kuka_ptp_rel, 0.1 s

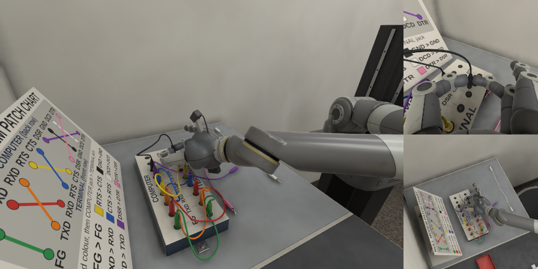R joints -75 78 -87 108 18 30 139, 699 -26 901, 55 -76 -36, -80 -60 3, 6, tips 0 -17 157, 30 95 177, 0 13 160, -30 100 175. Torso joints 570. Base. Camera 766 480 1213, -26 -85 -46, -96 29 1

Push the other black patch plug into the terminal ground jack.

PTP_REL {A1 -0.05, A2 0.24, A3 0.20, A4 0.16, A5 0.24, A6 -0.19, A7 0.17}
GRIP(0.0)
